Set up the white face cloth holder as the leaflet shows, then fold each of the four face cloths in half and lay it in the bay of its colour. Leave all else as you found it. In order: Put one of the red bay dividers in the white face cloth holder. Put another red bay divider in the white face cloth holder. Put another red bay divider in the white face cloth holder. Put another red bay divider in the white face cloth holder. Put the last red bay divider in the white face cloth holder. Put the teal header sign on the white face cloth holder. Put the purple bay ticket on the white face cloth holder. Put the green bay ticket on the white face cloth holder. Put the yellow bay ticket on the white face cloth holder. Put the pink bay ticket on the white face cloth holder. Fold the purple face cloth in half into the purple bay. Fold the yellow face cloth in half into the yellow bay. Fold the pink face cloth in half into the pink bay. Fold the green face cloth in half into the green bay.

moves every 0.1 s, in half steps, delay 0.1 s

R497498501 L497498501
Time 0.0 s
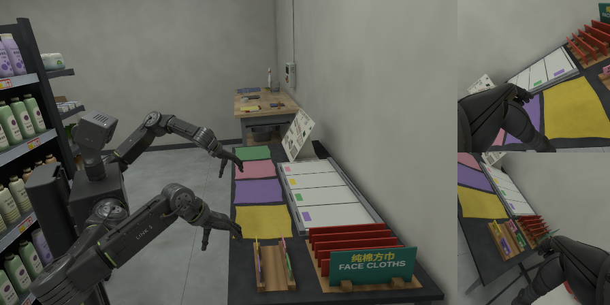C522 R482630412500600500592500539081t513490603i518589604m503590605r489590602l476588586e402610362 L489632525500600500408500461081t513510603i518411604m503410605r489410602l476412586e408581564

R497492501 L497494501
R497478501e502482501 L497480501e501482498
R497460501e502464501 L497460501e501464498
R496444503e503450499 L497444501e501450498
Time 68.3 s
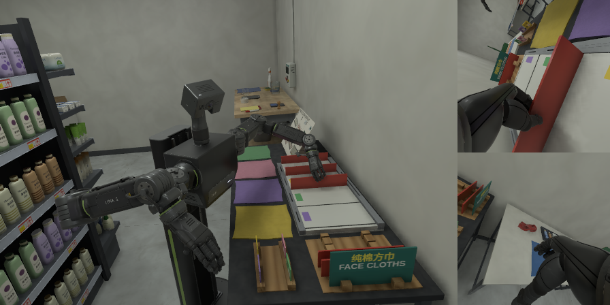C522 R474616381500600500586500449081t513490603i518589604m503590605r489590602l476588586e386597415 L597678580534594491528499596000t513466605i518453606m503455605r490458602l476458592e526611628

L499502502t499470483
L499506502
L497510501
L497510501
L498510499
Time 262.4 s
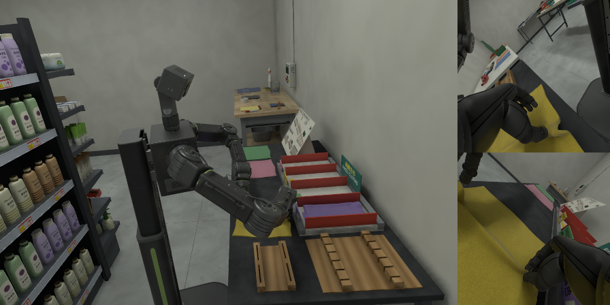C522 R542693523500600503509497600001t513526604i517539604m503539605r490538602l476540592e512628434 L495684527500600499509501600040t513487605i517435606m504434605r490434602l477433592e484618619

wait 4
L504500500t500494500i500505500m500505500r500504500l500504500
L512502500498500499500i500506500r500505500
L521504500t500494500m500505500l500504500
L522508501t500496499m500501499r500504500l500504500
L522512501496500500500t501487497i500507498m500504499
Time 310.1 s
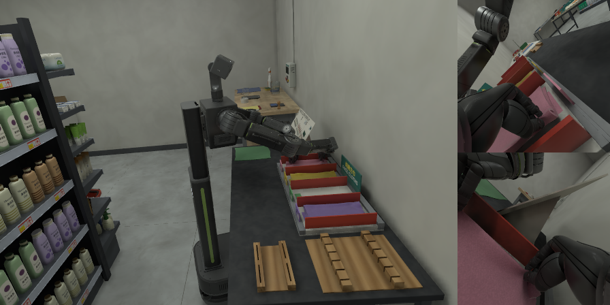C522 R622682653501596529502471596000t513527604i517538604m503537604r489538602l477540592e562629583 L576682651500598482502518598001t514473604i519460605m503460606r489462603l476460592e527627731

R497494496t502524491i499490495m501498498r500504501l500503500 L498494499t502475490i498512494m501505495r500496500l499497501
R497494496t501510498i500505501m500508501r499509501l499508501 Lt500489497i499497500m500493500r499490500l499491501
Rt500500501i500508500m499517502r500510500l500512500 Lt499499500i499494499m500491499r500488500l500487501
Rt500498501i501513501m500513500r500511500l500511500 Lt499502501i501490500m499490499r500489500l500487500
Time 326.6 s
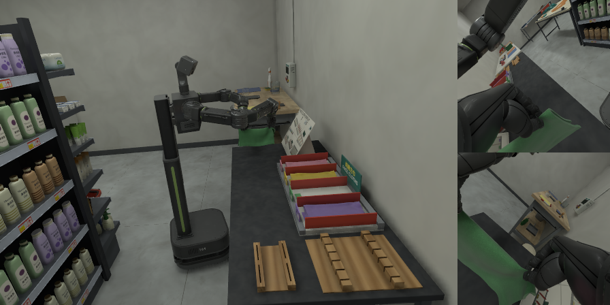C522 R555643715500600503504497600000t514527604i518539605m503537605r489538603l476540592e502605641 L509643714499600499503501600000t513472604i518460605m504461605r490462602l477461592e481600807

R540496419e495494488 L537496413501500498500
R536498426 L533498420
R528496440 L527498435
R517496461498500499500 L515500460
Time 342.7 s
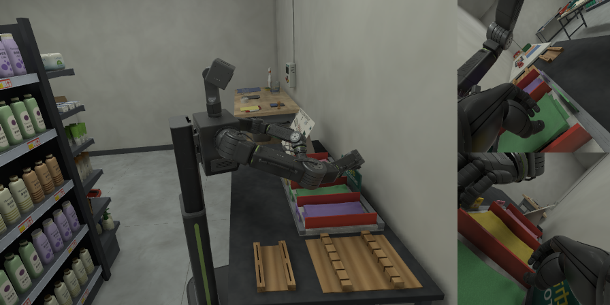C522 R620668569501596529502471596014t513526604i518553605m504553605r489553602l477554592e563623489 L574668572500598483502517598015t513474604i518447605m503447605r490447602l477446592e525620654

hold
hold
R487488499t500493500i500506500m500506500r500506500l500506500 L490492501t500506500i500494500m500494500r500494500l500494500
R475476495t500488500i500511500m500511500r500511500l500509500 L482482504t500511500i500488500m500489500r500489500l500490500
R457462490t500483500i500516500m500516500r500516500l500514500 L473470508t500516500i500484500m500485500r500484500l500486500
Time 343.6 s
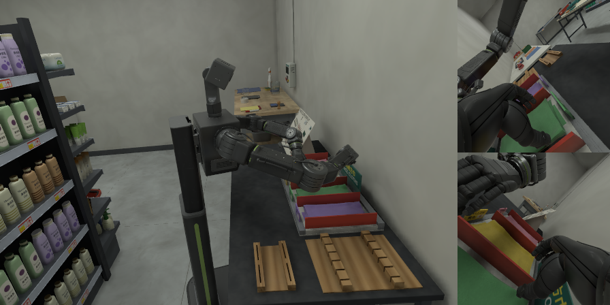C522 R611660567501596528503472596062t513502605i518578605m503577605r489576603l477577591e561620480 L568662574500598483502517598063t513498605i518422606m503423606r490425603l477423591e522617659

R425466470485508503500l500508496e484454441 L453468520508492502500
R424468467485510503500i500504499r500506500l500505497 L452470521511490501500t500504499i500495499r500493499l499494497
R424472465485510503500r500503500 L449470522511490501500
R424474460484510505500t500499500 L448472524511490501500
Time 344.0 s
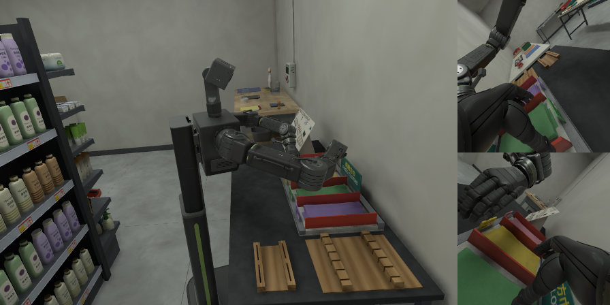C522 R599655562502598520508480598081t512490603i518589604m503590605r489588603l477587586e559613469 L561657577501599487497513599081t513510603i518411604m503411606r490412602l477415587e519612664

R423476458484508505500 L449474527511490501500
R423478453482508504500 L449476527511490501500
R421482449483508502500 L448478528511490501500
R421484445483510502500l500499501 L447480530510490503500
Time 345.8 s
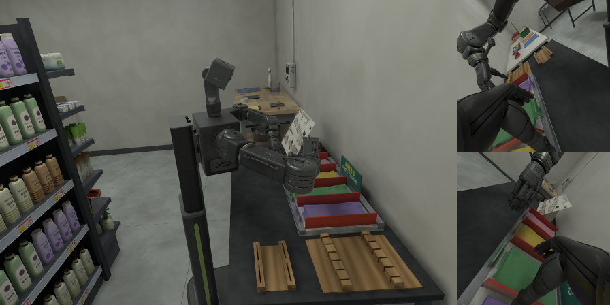C522 R573650543500600500519500598081t512489603i518589604m503590605r489590603l477587586e545603450 L543650588499600500484500599081t513510603i518411604m503410606r490410602l476412586e505603676

B473507500
B460510500
B450512500
B444514500
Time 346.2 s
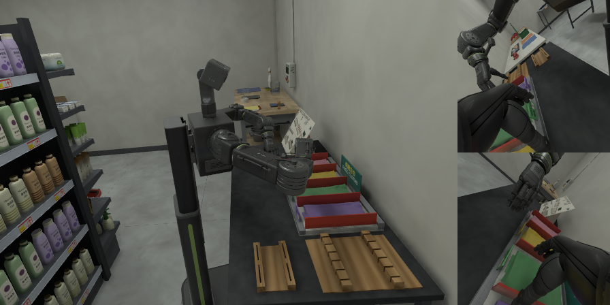C522 R563650543499600500519500598081t512489603i518589604m503590605r489590603l477587586e534603449 L534650588499600500484500599081t513510603i518411604m503410606r490410602l476412586e494603676

B442515500
B444514500
B449512500
B457510500
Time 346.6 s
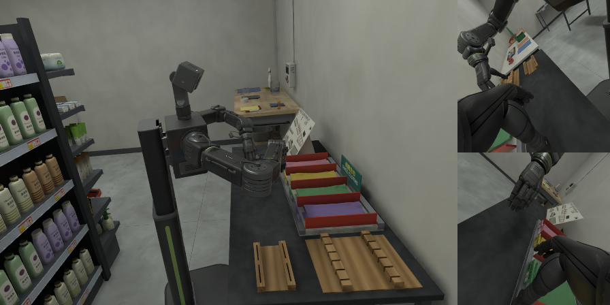C522 R536650543500600500519500598081t512489603i518589604m503590605r489590603l477587586e509603450 L507650588500600500484500599081t513510603i518411604m503410606r490410602l476412586e469603676

B468508500
B482505500
L504502500500500500500
hold
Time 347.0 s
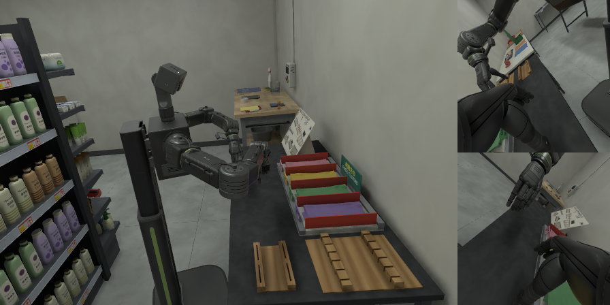C522 R521649543500600500519500598081t512489603i518589604m503590605r489590603l477587586e494603450 L491649588500600500484500599081t513510603i518411604m503410606r490410602l476412586e455603676

hold
hold
hold
hold
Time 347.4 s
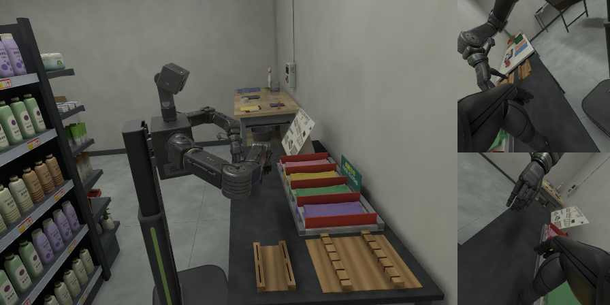C522 R523650543499600500519500598081t512489603i518589604m503590605r489590603l477587586e494603450 L493650588499600500484500599081t513510603i518411604m503410606r490410602l476412586e455603676

hold
hold
hold
hold
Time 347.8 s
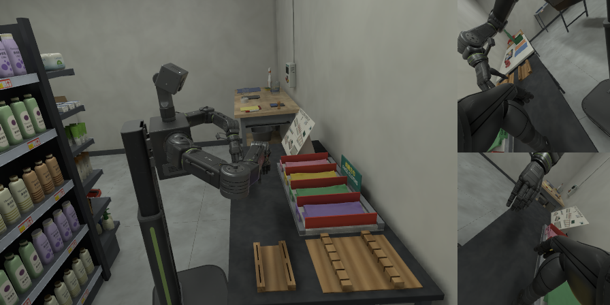C522 R522650543500600500519500598081t512489603i518589604m503590605r489590603l477587586e494603450 L493650588500600500484500599081t513510603i518411604m503410606r490410602l476412586e455603676

R496498500 L496498500
hold
hold
hold
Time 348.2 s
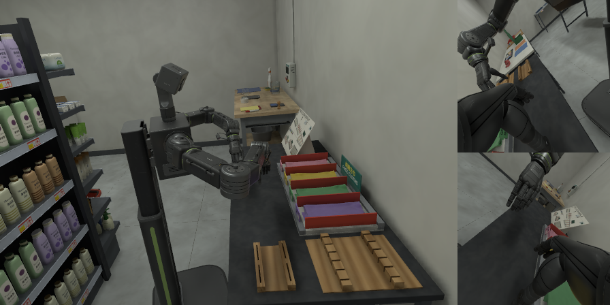C522 R522650543500600500519500598081t512489603i518589604m503590605r489590603l477587586e494603450 L492650588500600500484500599081t513510603i518411604m503410606r490410602l476412586e454603676

hold
hold
hold
hold
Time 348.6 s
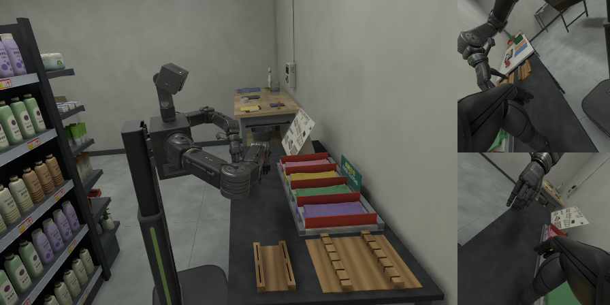C522 R522650543500600500519500598081t512489603i518589604m503590605r489590603l477587586e494603450 L493650588500600500484500599081t513510603i518411604m503410606r490410602l476412586e454603676

hold
hold
hold
hold
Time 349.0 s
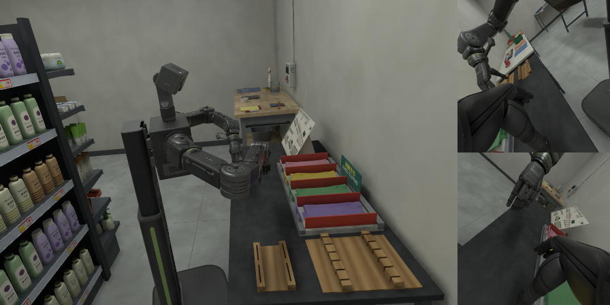C522 R522650543500600500519500598081t512489603i518589604m503590605r489590603l477587586e494603450 L492650588500600500484500599081t513510603i518411604m503410606r490410602l476412586e454603676

done
